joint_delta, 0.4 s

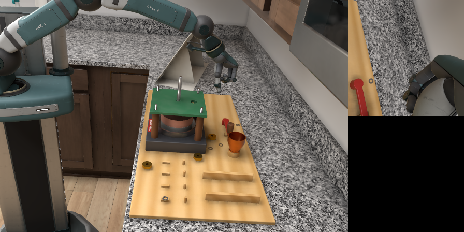R joints -78 47 62 34 -30, 220 716 1097, 31 0 -95, -19 98 -6, 0, tips 15 16 124, 19 30 84, 5 32 72. Torso joints 700. Base. Camera 1145 179 1556, -82 31 -49, 31 95 8

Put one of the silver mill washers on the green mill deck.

R468596364478361503t500500500i500503492m500505493 B500500500
